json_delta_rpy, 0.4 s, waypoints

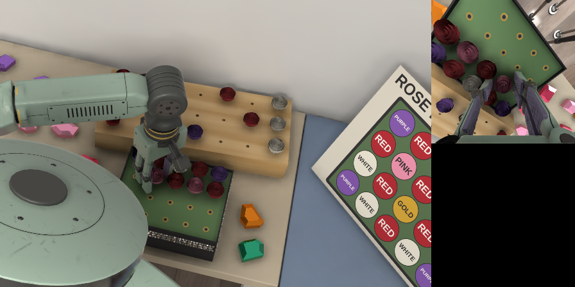R 550 95 95, 0 0 -100, -92 39 0, 42. Base. Camera -137 -300 1261, 56 23 -79, 54 -83 13

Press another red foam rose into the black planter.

{"arm": {"position": {"x": 5.7, "y": 13.2, "z": 49.6}, "rotation": {"roll": 0.0, "pitch": -0.1, "yaw": 0.5}}, "base": {"forward": -0.1, "left": 0.1, "turn_left": 0.0}}
